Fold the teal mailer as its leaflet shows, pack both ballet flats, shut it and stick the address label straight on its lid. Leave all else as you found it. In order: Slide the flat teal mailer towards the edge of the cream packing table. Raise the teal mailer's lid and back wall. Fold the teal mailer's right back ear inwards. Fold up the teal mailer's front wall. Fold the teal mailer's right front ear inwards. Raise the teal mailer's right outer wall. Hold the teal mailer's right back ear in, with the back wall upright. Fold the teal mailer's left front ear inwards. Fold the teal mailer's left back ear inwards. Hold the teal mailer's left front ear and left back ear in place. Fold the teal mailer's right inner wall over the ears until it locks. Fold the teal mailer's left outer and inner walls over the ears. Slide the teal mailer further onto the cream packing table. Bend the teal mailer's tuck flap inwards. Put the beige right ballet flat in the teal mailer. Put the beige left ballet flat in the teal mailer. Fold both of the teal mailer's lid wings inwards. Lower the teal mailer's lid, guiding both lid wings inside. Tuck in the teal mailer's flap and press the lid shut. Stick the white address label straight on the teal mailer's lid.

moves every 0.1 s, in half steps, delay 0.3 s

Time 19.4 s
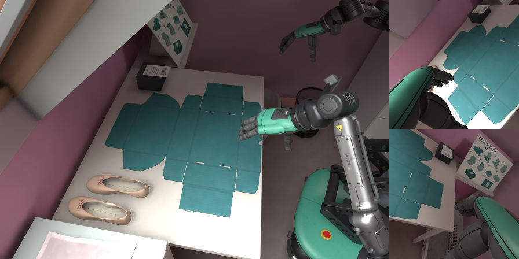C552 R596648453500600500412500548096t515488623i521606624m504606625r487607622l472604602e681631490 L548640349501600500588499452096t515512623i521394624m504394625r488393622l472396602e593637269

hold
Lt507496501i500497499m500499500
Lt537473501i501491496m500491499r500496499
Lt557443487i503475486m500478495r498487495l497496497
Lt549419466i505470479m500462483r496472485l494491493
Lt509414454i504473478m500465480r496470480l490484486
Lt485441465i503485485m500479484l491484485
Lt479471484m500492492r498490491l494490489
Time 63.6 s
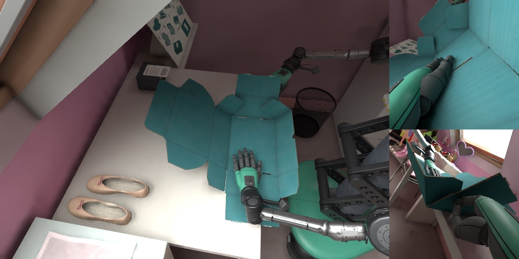C552 R583702450471589465443455431000t533578595i528607623m505540564r490538559l478538554e690659475 L550725365501590544495544410030t554396574i527356597m504346602r483355597l460375583e613657295

R545524532491536505500i501504498 Lt499500500r501503504
R576532535491548505500i501505497 Lt502500501m500514513r501503503
R595524528497554503500 Lt504501500r501504504
R603504514503550497500i501504498 Lt499500501i500512512
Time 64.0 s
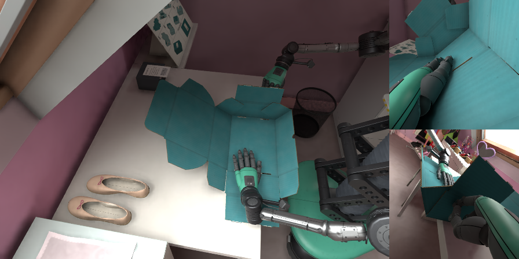C552 R581699446480593470447464423000t533578595i528608622m505540564r490538559l478538554e683657480 L550725366501590544495544410029t552396574i527356596m504346601r482355597l460375583e613657295

R579468508507528494500i501502499 Lt498500500
R524422515504492495500i500498501 Lt496499501r501503503
R468400513505468493500i500497502 Lt496499500m501513512r501503502
R429402498509460489500 Lt501500500
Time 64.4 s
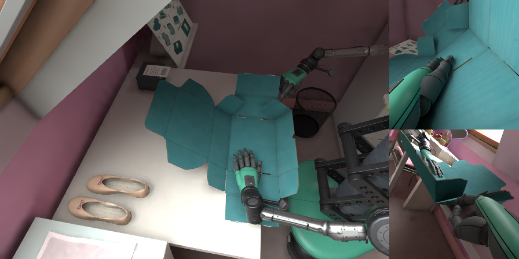C552 R600703451469592477424461448000t533578595i529613620m505540564r490538559l478538554e712651471 L550724366501590544495544410029t553396574i526357597m504347602r482356598l460375583e613657295

R419418485513464486500 Lt504501500r501503502
R431440483512474488500e386454582 Lt505501500r501502501
R455462489508484492500e423464547 Li500511511m500512512r501501500
R477484497e466484518 Lt503501500r500500499
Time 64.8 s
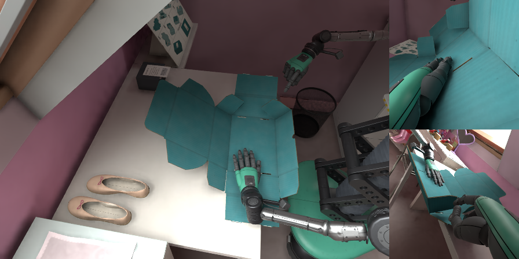C552 R597684452477595478432468434000t533578595i529611621m505540564r490538559l478538554e705644484 L550724366501590544495544410028t550395575i527357597m504347602r483356598l460375583e613657294

Lr500500498
Lt503501500i499511510r500499497
Lt503501500r500499496
Rt500499501 Lt503501500r500499496
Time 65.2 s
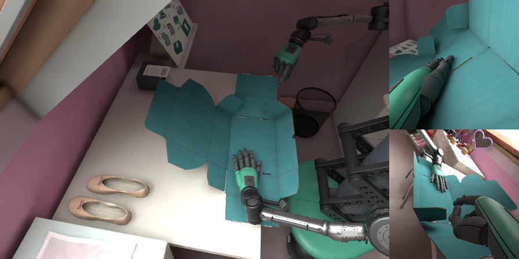C552 R587674450486597481440477424000t533578595i529610621m505540564r490538559l478538554e688636496 L550725365501590544495544410029t555396574i527356597m505346602r483355598l460375583e613657295

Rt499487514i498499501m500498511r500499503l500500501 Lt501501500i500512511r500498494
Rt495461528i495497502m500508538r500497522l501496512 Lt501501501i500512512r499500500
Rt488428528i493496502m499536555r498522555l500504538 Lt499500501m500514514r499499500
Rt486430515m501558546r496556558l496536552 Lt497500501i500513512
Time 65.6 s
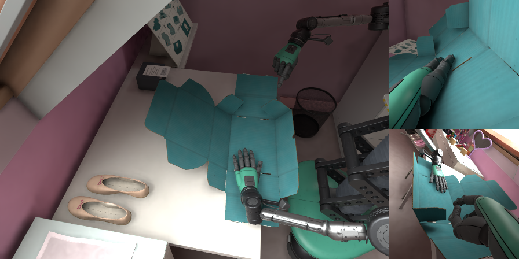C552 R587675450485597481440476424000t533578595i529610621m505540564r490538559l478538554e688636496 L550725365502590544495544410030t556396574i527356596m504346601r483354595l460375583e613657295

Rt487448500i497498501m500555522r498569534l489567533 Lt500501501r500502504
Rm498529504l495558509 Li500513513m501514514
Rt497490497m499515499r501521498l502532493 Li500513513
Rr500507499l501511495 Lt502501501m501514513
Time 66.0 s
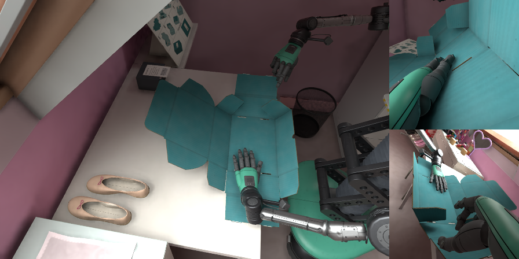C552 R587675450485597481440476424062t522513628i522607623m507572621r488558615l476542595e688636496 L550725365502590543496543410030t555396574i527356596m504345601r482352593l460375583e613657295

Rl501505497 Lt503502501
Lt501501501r501502502
Lt501501501i500514513m501515514
Lt502501501
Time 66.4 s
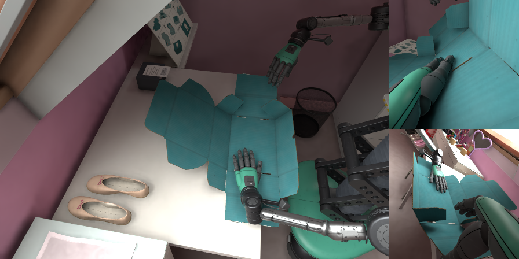C552 R587675450485597481440476424096t515488623i521606624m504605625r488606622l471602603e688636496 L550725365502590543496543410030t555396574i527356596m504346601r482354596l460375583e613656295

Lt501501501r500502502
Lr500502503
hold
R485498494503496499500t500510501i500491501m500495500r500495500l500495503 Lt500500501m500515514
R463492484509490500500t500515501i500485501m500489500r500489500l500490505
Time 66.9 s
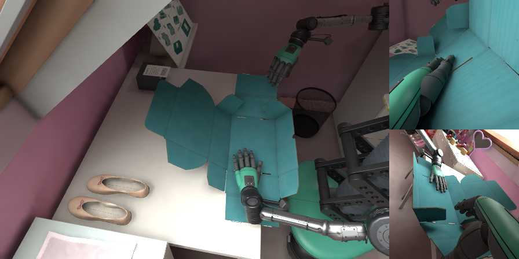C552 R587675450485597481440476424096t515488623i521606624m504607625r488607622l473601604e688636496 L550725365502590544496544410030t556396574i527356597m504346601r482354596l460375583e613657295

R443484475514486502500t500515501i500486501m500488500r500489500l500490504e424520500
R427480466516482503500t500513500i500488500m500488500r500489500l500491503e403558473
R417480460518478503500t500514500i500488500m500488500r500489500l500492501e385566454
R403480458520476504500t500506500i500490500m500488500r500489500l500494500e371540451 Lt501500500m501515514
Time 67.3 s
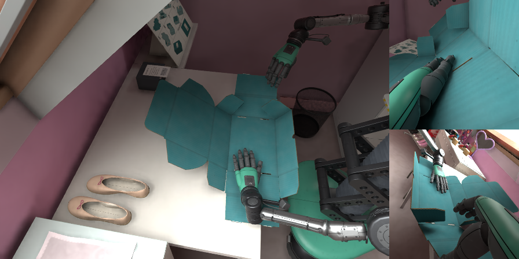C552 R584674448486598483442478421087t515497624i521596625m504601625r488601622l473596607e682636497 L550725365502590544496544410030t556396575i527357597m504347602r482355597l460375583e613657295

R391486459521474507500t500505500i500495500m500489500r500489500l500496500e365512450
R386504471520474509500t500503500i500497500m500495500r500495500l500497500 Lt502501500
R388522487518476510500t500502500i500498500m499500500r500496500 Lt498500501r501503502
R406526496512480507500t501517498i500490499m500497500 Lt498500501
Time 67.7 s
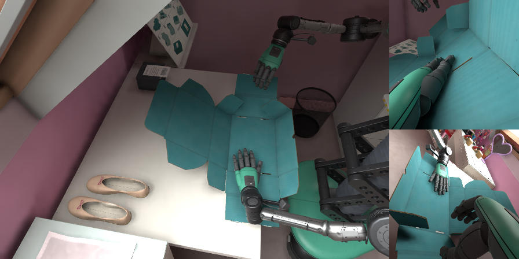C552 R567670441486599494456489411055t515512624i521581625m504585625r488586622l473584609e658647489 L550725365502590544495544410030t556396574i527357597m504346602r482354597l460375583e613657295

R429524498508486506500t500501500i500499500m500499500l500499500 Lt500501501r501502501
R459514500504492506500i500503500m500498500 Lt500501500r500503502
R484506502
Lt500500501r500503503
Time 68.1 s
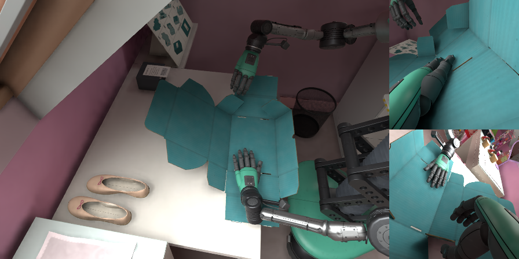C552 R544673437482598504473499404045t516518624i521575625m504580625r488580622l473581609e634645477 L550725366502590544495544410029t555396574i527357597m504346602r482355597l460375583e613657295

R497502501 Lr500502503
Rt500501500i500498500m500498500r500498500l500498500 Lt501500500
R494514499t500505500i500495500m500495500r500494500l500495500 Lr500503504
R491528500m500495500l500495500 Lr500503503
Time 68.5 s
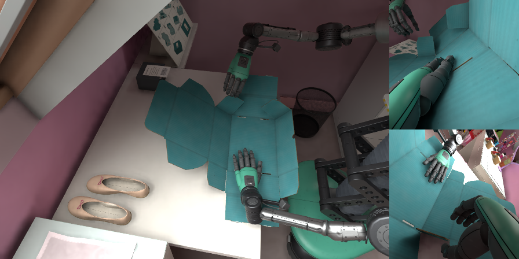C552 R539675437479598505477500403047t515516624i521578625m504578625r488579622l473581609e630644475 L550725366502590544495544410030t555396574i527357597m504347602r482356596l460375583e613657295

R489538500t500504500i500495500m500495500r500494500l500495500 Lm501515515r500503504
R487540501t500504500i500495500m500495500r500494500l500495500 Li499513513
R489540500t500504500i500495500m500495500r500494500l500495500
R491538500t500504500i500495500m500495500r500494500l500495500 Lm501514513r500502503
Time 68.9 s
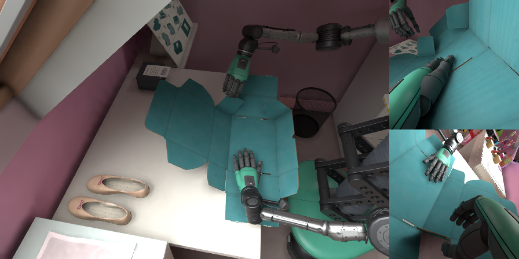C552 R539678437479598505477500403040t515520624i521574625m504574625r488574622l472576609e630645474 L550725366502590544495544410029t555396574i527357597m504347602r482355597l460375583e613657295

R491536500t500504500i500495500m500495500r500494499l500495500 Li500512512
R491532500t500504500i500495500m500495500r500494499l500495500 Li500514512
R493522501t500504500i500495500m500495500r500494500l500495500 Lm501515514r500501502
Rt499504500i500495500m500495500l500495500 Lt501501501i499513512r500502502
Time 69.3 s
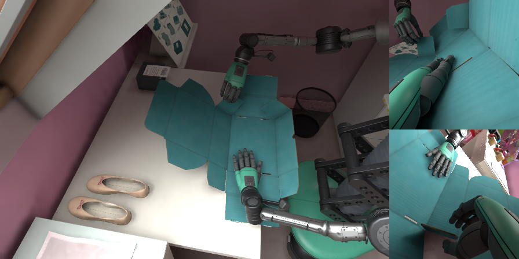C552 R537685437479598505477500403030t515523624i521569625m504568625r488568622l472571609e630647472 L550725365501590544495544410029t555396574i527356597m504346602r482355597l460375583e613657295

Rt499505500i500495500m500495500r500495500l500495500 Lr500504504
Rt500505500i500495500m500495500r500495500l500495500 Lr500506506
Rt500505500i500495500m500495500r500495500l500495500 Lr500502501
Rt500505500i500495500m500495500r500495500l500495500 Lr500501500
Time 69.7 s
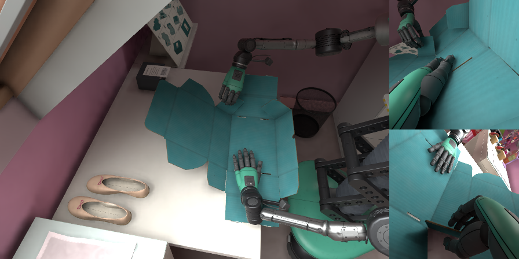C552 R536690437479598505477500403018t515529624i521562625m504561625r488560622l472564609e630647470 L550725366501590544495544410029t556396574i527357597m504347602r482355598l460375583e613657295

Rt500505500i500494500m500495500r500499500l501495500 Li500512511m500515512r500501500
Rt500503499m500499499r500498499l501494500 Lm500514512r500501500
Rt501513495i500494497m500498498r500496498 Lr500501499
Rt503523491i499491495m500495497 Lm501515513
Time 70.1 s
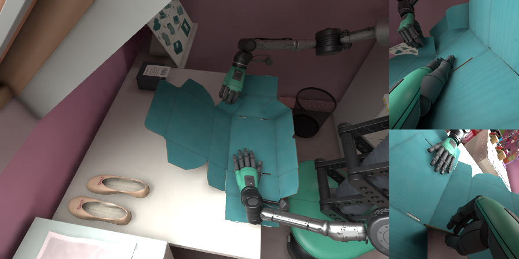C552 R536690437479598505477500403007t515534625i521556626m504555625r488555622l472557609e630647470 L550724366501590544495544410029t556397575i527357597m504347603r482356599l460375583e613657295

Rt504527488i499490494m501493496r501494498 Lt500499500i500512511r500504502
Rt504525489r501493497 Lr500503501
Ri499489495m501491496l500499500 Lm501516514
R498502499t504526488i499488494 Lt498499500m501516515r500501501
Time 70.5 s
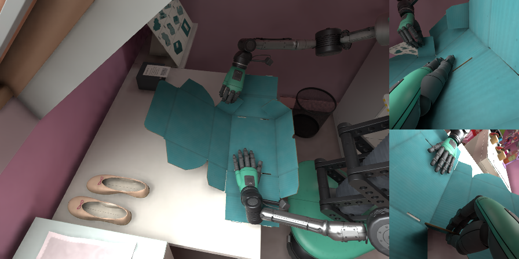C552 R536690437479598505477500403000t515537624i521550624m504554625r487555622l473551609e630647470 L550725366501590544495544410029t556396575i527357597m504347602r482355597l460375583e613657295

R508500486501502503500t505535481i499483491m500488494r502491496 Lt501500500i500512512r500501502
R522500470503502508500 Lt501500500
R537504470503500512500t506536480i499482491m501488494 Lm501515515
R549510478503500514500r501494497 Lt500500501r500502503
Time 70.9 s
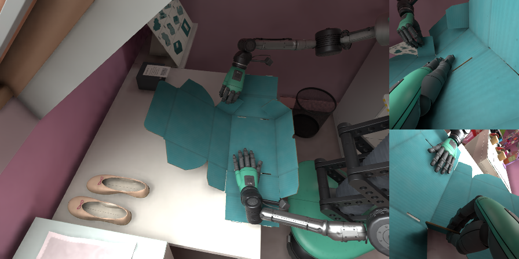C552 R536690437479598505477500403000t515538623i521550624m505554625r487555622l473551609e629647470 L550725366502590544495544410029t555396574i527357597m504347601r482356596l460375583e613657295

R552518485502502516500i500480490 Lt499500501
R553526488504502517500t506534481i500479489
R547532488503500514500r500496499 Lt497500501m501515514r500503503
R534536486502500512500 Lt498500501
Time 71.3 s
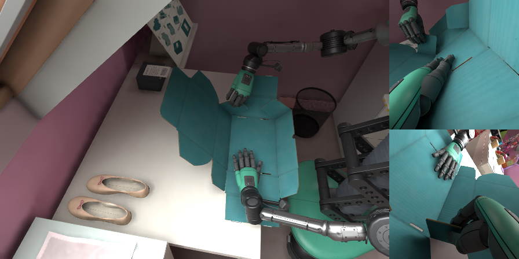C552 R543690431470595507477500403000t514540623i519552625m505552624r488553621l473550609e639652474 L550725365502590544495544410030t556396574i527356596m504346601r482355596l460375583e613657295

R519538491 Lt501501501i500513512
R506540496 Lr501502504
R497530501501500498500 Lm501515514r501502503
R497526503t506535480i499480490m499491496 Lt502501500r501503504
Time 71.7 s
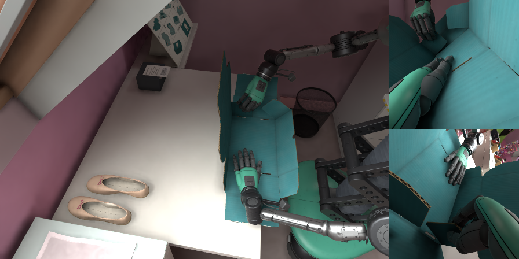C552 R552695429458590510477500403000t514540623i520552625m506552624r488551620l473550609e652655478 L550725365501590544495544410029t554396574i527356597m504346602r482356597l460375583e613657295

Lm501515513r501502502
hold
Lt501500500
Le503504503
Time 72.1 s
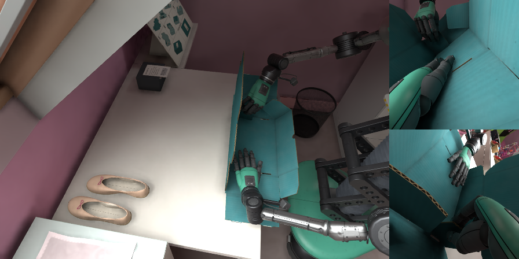C552 R553697428456589510477500403000t515540623i520552625m505551624r488551620l473550609e654656478 L550724365501590544496544410029t555396575i526357597m504347602r482356598l460375583e613657295

Le512516512
Li501512511e519524521
Lt501500500m502515514e521526527
Le520526528
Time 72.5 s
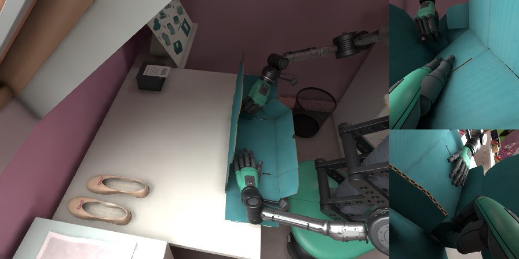C552 R553697428456589510477500403000t515541623i521553625m503551624r488551620l473550609e654656478 L550724365501590544496544410029t556396574i526357597m504347602r482355597l460375583e614657295

Lt502501500e520524530
Lt500501500m502515514e518522534
Lt501501500e516520538
Lt499500500e516520539
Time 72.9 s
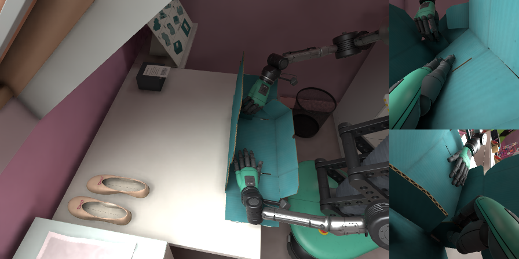C552 R553697428456589510477500403000t515541623i521552625m503551624r488551620l473550609e654656478 L550724365501590544496544410030t557396574i526357597m504347602r482355597l460375583e618662301

Lr500502503e513514532
Lt502501501
Lt502501501m502515514
Lt501500501r501502502
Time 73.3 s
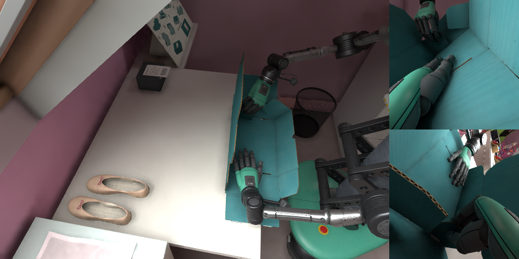C552 R553697428456589510477500403000t515541623i521552625m503551624r488551620l473550609e654656478 L550724365501590544496544410030t557397574i526357597m504347602r482355597l460375583e621667309

Lt499500501r501501502
Lt497499501i502511511
L505516493
L505494493483500499500t499500500i502512512
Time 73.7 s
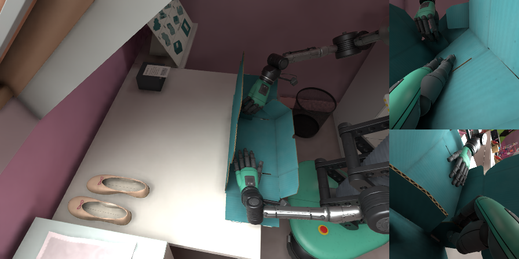C552 R553697428456589510477500403000t515541623i521553625m503551624r488551620l473550609e654656478 L550724365501590544496544410030t558397574i526357597m504347602r482355597l460375583e622667311

L506470492485496500500m503514513r500502502
L508450486489494500500r499499499
L514434473489486500500i500505504m502508507
L525424458487476499500i499492492m499495496
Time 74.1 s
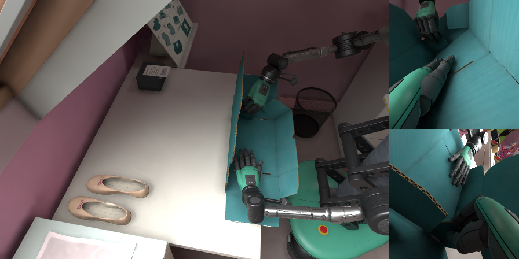C552 R553697428456589510477500403000t515541623i521552625m503551624r488551620l473550609e654656478 L550723365501591541496542409026t555396575i526360601m503350605r483356599l460375583e623668310

L537422444486468498500i499489489m498489491
L545422437486464498500i499490490m498490490e585500450
L549430432486466496500m499494493e584496456
L553440427489470495500m500495494
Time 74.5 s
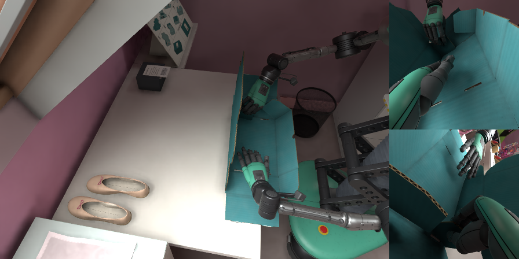C552 R553697428456589510477500403000t515541623i521552625m503551624r488551620l473550609e654656478 L554709359498594534507534406018t556396574i528367607m506360615r482355598l460375583e634670302

L562456422489476495500
L568472418489482495500m500498498
L570480419491486496500
L569484421492488494500e584474486
